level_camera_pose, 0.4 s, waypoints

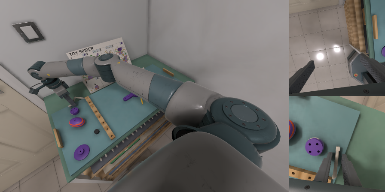R -475 544 407, 2 100 2, -77 0 64, 27. L -570 347 -8, 0 100 0, 78 0 63, 128. Base. Head -39 49. Camera 1381, 0 76 65, 100 0 0
R381636352502600502423500564027 L358587248500600500578500563128 B500500500 E500500

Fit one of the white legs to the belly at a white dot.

R381636352501600502423500564000 E501500
